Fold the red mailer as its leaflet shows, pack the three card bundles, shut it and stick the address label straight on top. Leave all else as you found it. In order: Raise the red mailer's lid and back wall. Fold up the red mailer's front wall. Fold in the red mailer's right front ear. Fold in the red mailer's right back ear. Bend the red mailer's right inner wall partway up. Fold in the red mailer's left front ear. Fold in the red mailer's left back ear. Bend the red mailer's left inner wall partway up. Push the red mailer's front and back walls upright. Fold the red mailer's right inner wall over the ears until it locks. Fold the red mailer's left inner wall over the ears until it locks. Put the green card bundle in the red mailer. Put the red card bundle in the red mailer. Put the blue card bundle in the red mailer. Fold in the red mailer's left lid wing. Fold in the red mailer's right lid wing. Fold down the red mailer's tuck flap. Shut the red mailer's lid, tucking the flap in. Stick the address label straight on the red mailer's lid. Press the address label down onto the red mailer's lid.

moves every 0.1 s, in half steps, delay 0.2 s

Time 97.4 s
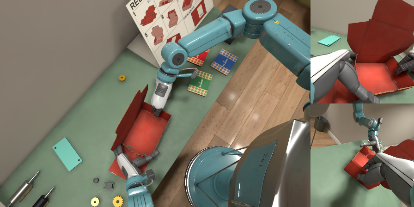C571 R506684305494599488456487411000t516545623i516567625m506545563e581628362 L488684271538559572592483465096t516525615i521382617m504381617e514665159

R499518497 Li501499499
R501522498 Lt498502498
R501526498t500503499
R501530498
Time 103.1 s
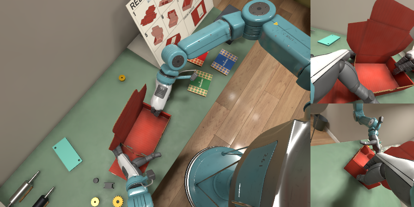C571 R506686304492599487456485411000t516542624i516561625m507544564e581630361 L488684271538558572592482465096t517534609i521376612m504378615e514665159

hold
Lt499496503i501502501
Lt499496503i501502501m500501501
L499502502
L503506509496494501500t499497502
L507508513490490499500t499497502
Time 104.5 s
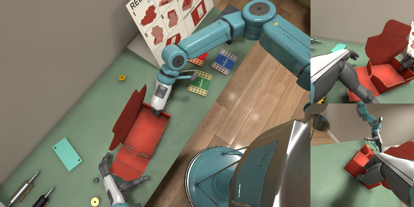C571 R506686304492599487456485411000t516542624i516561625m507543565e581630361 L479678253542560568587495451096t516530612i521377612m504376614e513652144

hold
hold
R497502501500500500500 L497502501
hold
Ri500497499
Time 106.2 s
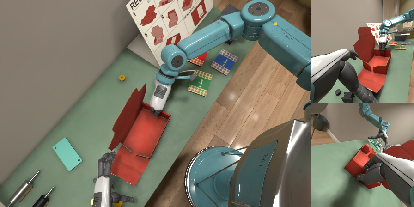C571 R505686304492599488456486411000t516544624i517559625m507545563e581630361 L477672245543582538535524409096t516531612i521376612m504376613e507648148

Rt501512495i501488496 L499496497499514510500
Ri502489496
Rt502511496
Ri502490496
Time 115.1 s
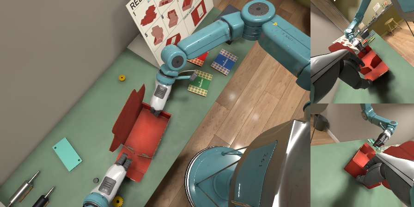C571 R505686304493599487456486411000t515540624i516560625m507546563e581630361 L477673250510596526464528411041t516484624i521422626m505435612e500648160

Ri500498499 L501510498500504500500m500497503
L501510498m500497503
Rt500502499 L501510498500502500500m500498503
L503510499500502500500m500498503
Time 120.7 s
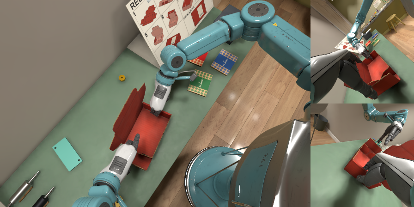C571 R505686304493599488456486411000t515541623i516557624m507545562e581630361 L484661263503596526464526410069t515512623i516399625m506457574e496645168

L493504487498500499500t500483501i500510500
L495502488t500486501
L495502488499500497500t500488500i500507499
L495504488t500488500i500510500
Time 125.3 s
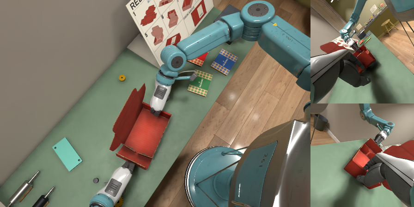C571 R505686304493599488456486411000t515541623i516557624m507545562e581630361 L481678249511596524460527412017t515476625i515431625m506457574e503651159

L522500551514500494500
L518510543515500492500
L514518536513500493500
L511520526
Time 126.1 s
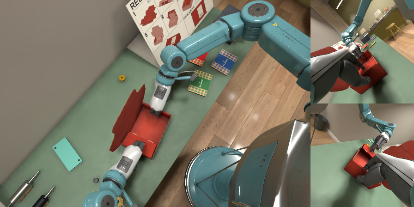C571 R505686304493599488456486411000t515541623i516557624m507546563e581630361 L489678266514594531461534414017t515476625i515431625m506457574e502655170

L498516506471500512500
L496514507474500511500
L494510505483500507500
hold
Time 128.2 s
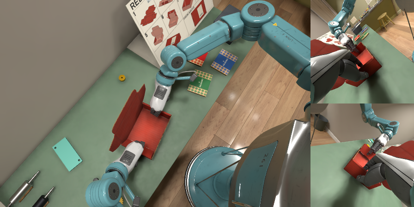C571 R505686304493599488456486411000t515541623i516557624m507546563e580630361 L487684264505599513459514410004t515461625i515428626m506456574e499651174

Lt501494498m500500497
Lt501494498i501508498m500500497
Lt501493497i501510497m500500497
Lt501491497i501511497m500500497
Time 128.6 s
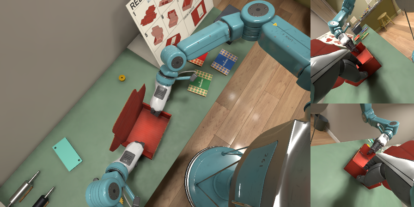C571 R506686304493599488456486411000t515541623i516557624m507546562e581630361 L487684264505599513459514410000t516458623i516432625m506456571e499651174

Lt501491497i501512497m500500497
Lt501490497i502512497m500500497
Lt501490496i502513497m500500497
Lt501489496m500500497
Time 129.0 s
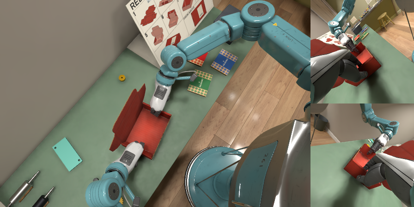C571 R506686304493599488456486411000t515541623i516557624m507546562e581630361 L487684264505599513459514410000t516457623i515433625m506456567e499651173

hold
hold
Li501512496m500499499
hold
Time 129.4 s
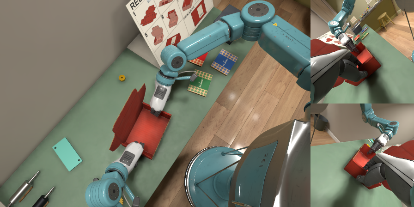C571 R506686304493599488456486411000t515541623i516557624m507546562e581630361 L487684264505599513459514410000t516456623i516435625m506456564e499651173

hold
hold
hold
L501504509496500501500t501494498i501507498
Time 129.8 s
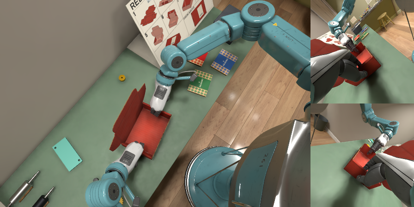C571 R506686304493599488456486411000t515541623i516557624m507546562e581630361 L487684264505599513459514410000t515456623i515435625m506455563e499651173

L504506514493500502500t500499500i500501500
L505510512t500500499i500499500
L502516507t500499499i500497500
L501524504t500498499i500497500
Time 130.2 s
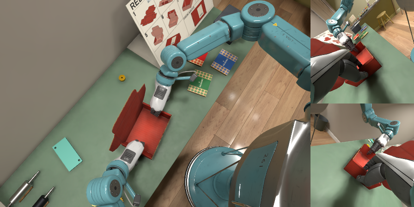C571 R506686304493599488456486411000t515541623i516556624m507546562e581630361 L487684265504599510459511410000t515459624i515436625m506455563e498651175

L501528504t500498499
L501526504t500497499
L501530503
L501534503t500495499
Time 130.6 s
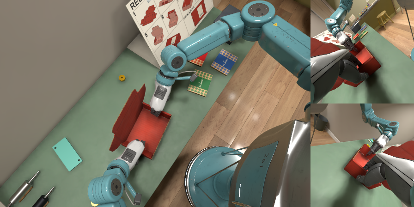C571 R506686304493599488456486411000t515541623i516556624m507546563e581630361 L488686265504599510459511410004t515462624i515432625m506455562e499652175

L501538503
L499538502t500493498m500501503
Lt500492498
L500528500t500491498m500501504
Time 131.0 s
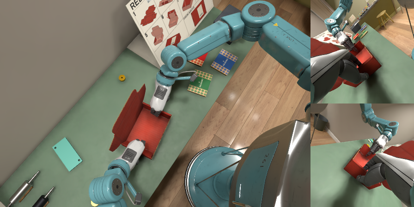C571 R506686304493599488456486411000t515541623i516556624m507546563e580630361 L488686266503599511459511410005t515463624i515432625m506454560e499652175

L500516500t500490498
L501500503t500490497m500501504
L501488503t500490497m500501504
L501488504t501490497m500501503
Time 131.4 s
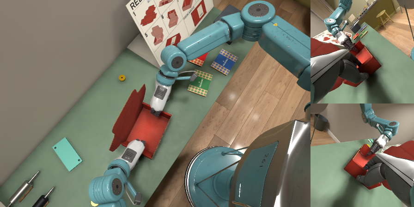C571 R506686304493599488456486411000t515541623i516556624m507546562e580630361 L488686265503599510459510410004t515462624i515431625m506455562e499652175

Lt501489497
Lt501489496i500502500
Lt501488496
Lt501494498m500501511
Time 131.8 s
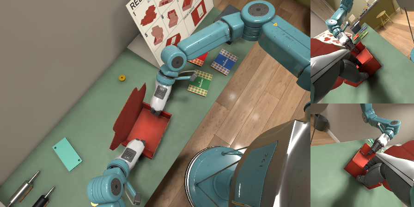C571 R506686304493599488456486411000t515541623i516556624m507545562e581630361 L488684265504599509459510410003t515462624i515431625m506456565e498651176

L501500503t501492497i501507498m500501508
L499498502503500497500t502488496i502513497m500500504
L498500499505500497500t502485494i502514496m500499498
L495504494505500497500t502484494i501510498m500500497
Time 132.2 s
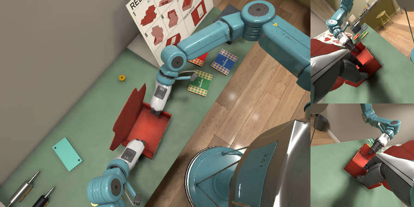C571 R506686304493599488456486411000t515541623i516556624m507545562e581630361 L488683265504599510459511410002t515462624i515433625m506458570e498651175

L495504494t502483494m500500497
L495504494m500500497
L497504497i501509497m500500497
Li501510497m500500497
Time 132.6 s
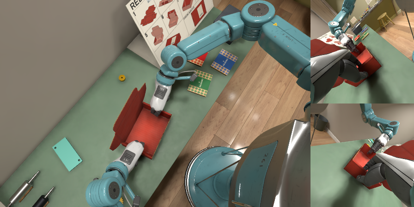C571 R506686304493599488456486411000t515541623i516556624m507545562e581630361 L487683265505599513459514410000t515458623i516437624m507456567e499652174

Li502511497m500499498
hold
hold
hold
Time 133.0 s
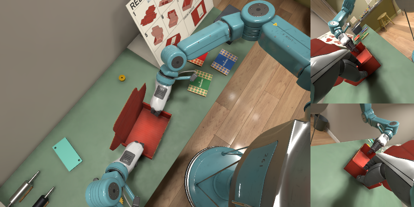C571 R506686304493599488456486411000t515541623i516556624m507545562e581630361 L487684264505599513459514410000t515457623i516438624m507455564e499652174

hold
hold
L499504504t501492497i500506498m500500499
L501508504t501494498i500503499
L501510504t501495499i500501500
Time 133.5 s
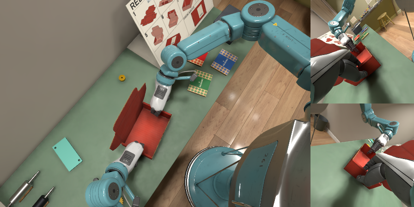C571 R506686304493599488456486411000t515541623i516556624m507545562e581630361 L487684264505599513459514410000t515456623i516439624m507455563e499652174

L501512504t501496499i499500500
L501514504t501496499m500500501
L501516504t501497499i500499500
L501518504m500501502
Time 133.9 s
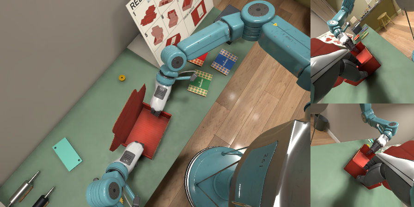C571 R506686304493599488456486411000t515541623i516556624m507546562e581630361 L487685264506599513459514410000t515458624i516438625m507455563e499652174

L503522505m500501503
L503524505m500501504
L503524505t500497499
Lm500500504
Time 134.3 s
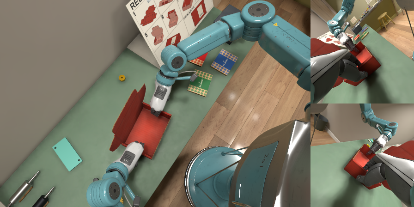C571 R506686304493599488456486411000t515541623i516556624m507546562e581630361 L487685265505599514459515410000t516459624i516437625m507455562e500653174

L503524505
Lm500500504
hold
L501524504
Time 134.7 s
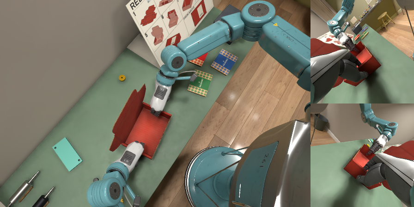C571 R506686304493599488456486411000t515541623i516556624m507546562e581630361 L487686265505599514459515410000t515459624i516437625m507456564e500653174

L501526504
L503530505
L503534505
L501538504
L501540504
L501542504
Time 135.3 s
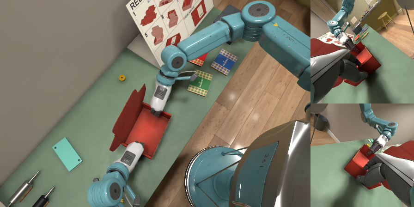C571 R506686304493599488456486411000t515541623i516556624m507546562e581630361 L487686265505599515459515410000t515459624i516437625m507456564e500653174

L501542503
Le501506504
L501536503
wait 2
R497504503500500500500 L497504503500500500500
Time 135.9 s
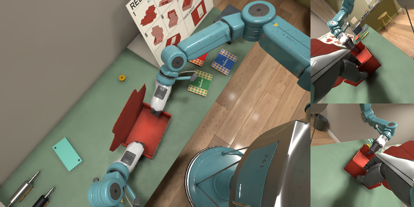C571 R506686304493599488456486411000t515541623i516556624m507546562e580631361 L487686265504599515459515410000t516460624i516437625m507456563e499652173

hold
hold
hold
hold
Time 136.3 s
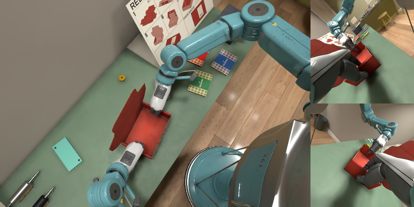C571 R505686304493599488456486411000t515541623i516557624m507545563e581630361 L487685265504599515458515410000t516459624i516436625m507456566e499652173

R499508497499500497500t501511496i502490496m500500499 L504518501495500496500
R499510496497498497500t501508497i502492497 L508526501494502494500
Rt501507498i501494498 L508526501493502496500
Rt500506499i500496499
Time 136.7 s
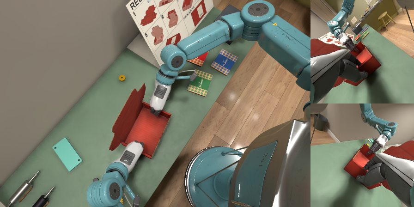C571 R505686304493599488456486411000t515540623i516557624m507545563e581630361 L487685265504599515459515410000t516459624i516436625m507456566e499652173

Rt500505499i500498499m500500501
Rt500504499
Ri500499500m500500502 Lt500495499i500502500m499500504
Rm500499503 L505514497t501490497i501507498m499500503
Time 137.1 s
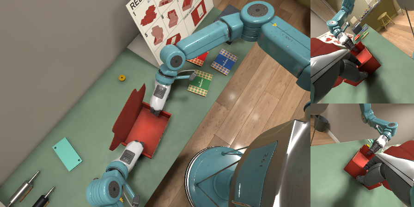C571 R505686304494599487457486411000t515539624i516557624m507545562e580631361 L487686265505599513459514410000t515459624i516437625m507456565e499652174

Rt501503499 L504504495t502485495i502512497m500500501
Rm500499503 L501498496i501511496m500500499
R501512498m500500503 L499492497t502485495i501511497m500499498
R501512498 L498492499i501509497
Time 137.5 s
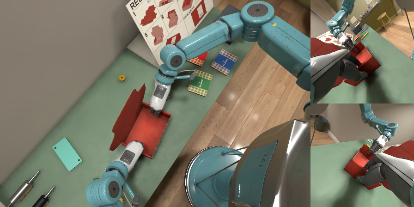C571 R505686304494599487457485411000t515539624i516558625m507544564e580631361 L487685265506599512458514410000t515458624i516439624m506456566e499652174

Rm499500503 Lt502485494m500500498
R501512498501500498500m499500503
hold
hold
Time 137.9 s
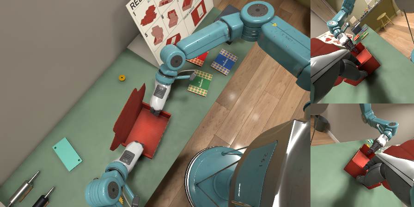C571 R505686304494599487457485411000t515539624i516558625m507544564e581631361 L487684264506599512458513410000t515456624i516440624m506455564e498651174

hold
L500500500
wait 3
L500504500t502490496i501507498
L500508500t502492497i501505498
L500512500t501493498i500504499
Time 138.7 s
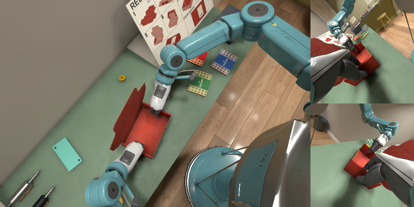C571 R505686304493599487456485411000t515539624i516558625m506544564e581631361 L487684264506599512458513410000t515456624i516440624m506455563e498651174

L499512502t501494498i500503499
L499512502t501495498i500502499
L499516502
L500520500i500501500m500500501
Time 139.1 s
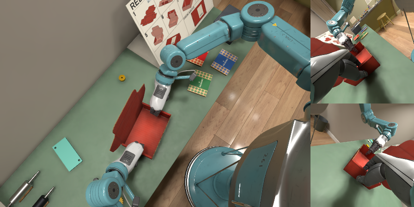C571 R505686304493599487456485411000t515539624i516558625m506544565e580631361 L487685264506599512458514410000t515457624i516439624m506455562e499652174

Rt500502499m500500503 L500522500t501495498m500500502
Lt501495499
Li500501500m500501503
hold
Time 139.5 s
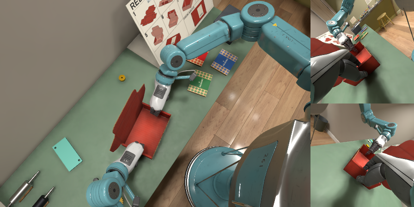C571 R505686304493599487456485411000t515539623i516558625m506544565e580631361 L487686264506599513458514410000t515457623i516439624m506455562e499652174

hold
R497502501500500500500 L497502501500500500500t500496499
hold
hold
Lm500500501
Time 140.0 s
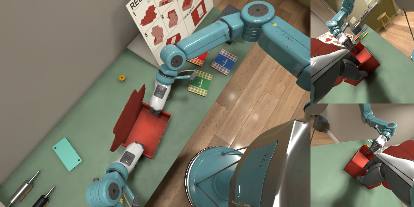C571 R505686304493599487456485411000t515539623i516558625m506544566e581631361 L487686264505599513458514410000t515456624i516438625m506456565e499652173

Lt501497499
R500500500t500503500 L500500500
hold
hold
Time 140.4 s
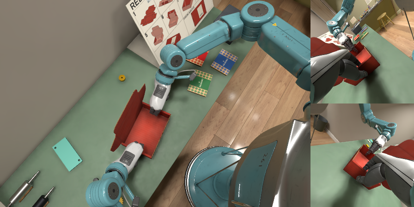C571 R505686304493599487456485411000t515539623i516558625m506544567e581631361 L487686264505599513458514410000t515456624i516438625m507456565e499652173

Lt501496499i501503499
Lt500497499i500502499
Rt500501500i500499500 Lt500499500i500501500
Rt500499500i500501500m500500499 Lt500501500i500499500
Rt500498500m500500499 Lt500502500i500499500
Rt500498500i500502500m500500499 Lt500502500i500498500
Rt500497500i499503500m500500501 Lt500503500i500497500
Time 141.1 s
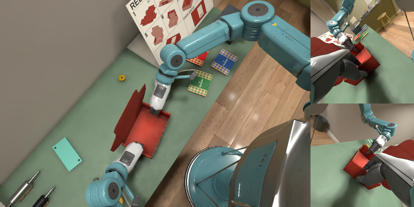C571 R505686304493599487456485411000t515538624i516558625m506544567e581631361 L487685264506599513458514410000t515457624i516437625m507456566e499652173

Rt500493500i499507500m500500502 Lt500508500i499494500m500500501
Rt500492500 Lt500512500m500501505
Rm500500503 Lt500511500i499498500
Rm500500504 Li500501500m500500506
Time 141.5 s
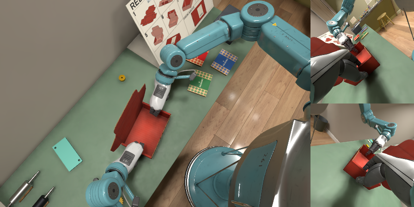C571 R505686304493599487456485411002t515535624i515561625m506544567e581631361 L487685264506599513458514410001t515460624i516434625m507456566e499652173

Rm500500505 Li500503500m500499506
R501502498503496499500m500500505 L501500504496500499500i500503500
R501496496506494495500m500501506 L505494506492498499500m499499505
R502482494508494494500m499501507 L508480507489498501500m499499505
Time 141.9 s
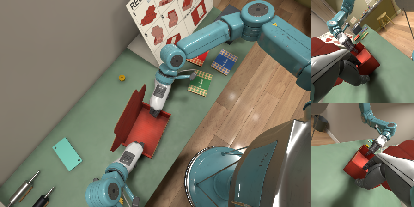C571 R505685304493599487456485411010t515529624i515566625m506543570e581630361 L487685264505599513458514410011t515471624i515432625m507457571e499652173

R504464493511498493500m499501506 L510460503488498505500
R512444489515504492500m500500501 L516444497486496506500m500500499
R520438490515504492500m500500498 L519440491486492506500
R525458506509486497500 L507456485490480497500
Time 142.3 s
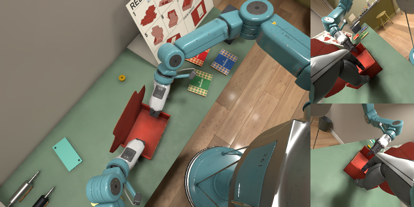C571 R506681303497600492459492409011t515529624i515566625m506544577e578627361 L488681265504600506459508409011t515471624i515434625m506456577e497649176

R529484526503464499500m500500498 L491478481499466485500
R539494542501444498500e507500504 L481488473503454476500
R547494551500430500500e503498503 L477488467505446472500
R551492556500424500500e500498500 L475486465505442472500
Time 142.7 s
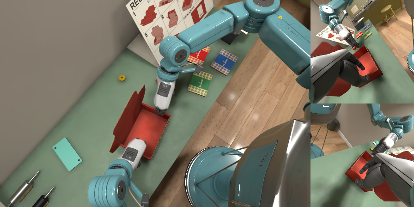C571 R511673305500600499468500405011t515529624i515566625m506544575e579622362 L490671262506600501473502404011t515471624i515434625m506456575e495645174

R553494559500420500500e497500497 L478488464503440470500
R553492559500418500500e493496496 L478488464503440470500
R555494559501418498500e494492498 L478488464505442470500
R555492559501418498500e496488501 L480488464505444472500
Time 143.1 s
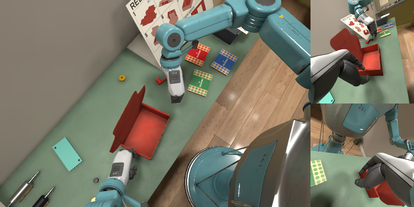C571 R522671317500600500521500402011t515529624i515566625m506544575e579621362 L486668255525596510516506401011t515471624i515434625m506456575e499645162

R553494559501420498500e501488503 L481490467504448474500
R548494553500426500500e505474504 L487490475502460480500
R542494547500436500500e509460505 L490494484502474486500
R533496536502452501500e507460504 L496498492500486494500
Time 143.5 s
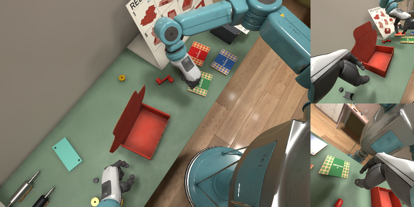C571 R533669329500600499572499431011t515529624i515566625m506544575e579619362 L482666248537589526555502416011t515471624i515434625m506456575e503644150

R522498524503468499500e505470504
R511498512501484498500e502484501
hold
R500500500
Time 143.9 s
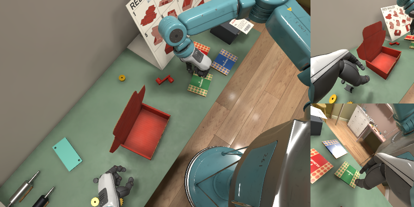C571 R540668337500600499592500462011t515529624i515566625m506544575e581612363 L481665246539587532565499424011t515471624i515434625m506456575e505643148

hold
Rt500499500
Rt500495501i500506502m500499504
Rt500483502i501519503m499505522
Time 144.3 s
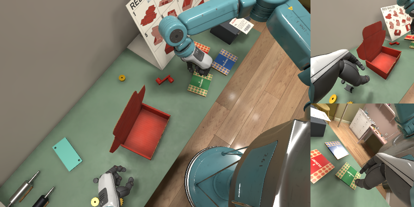C571 R541668337501600499593499464011t515529624i515566625m506544575e581611363 L481665246539587532565499424011t515471624i515434625m506456575e505643148

Rt500471501i503530501m498528543
Rt501467498i503532497m496552544
Rt501474497i505523496m499558528
Rm500537509
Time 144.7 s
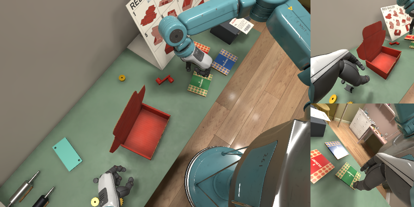C571 R541668337501600499593499464036t515514626i516583628m505548597e581611363 L481665246539587532565499424011t515471624i515434625m506456575e505643148

Rm501518500
hold
B499500500
B492499501
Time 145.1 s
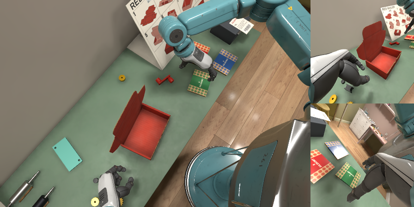C571 R541668337501600499593499464096t515488623i521606624m504603626e581611363 L481665246539587532565499424011t515471624i515434625m506456575e505643148

B483497501
B479496502
B485497501
hold
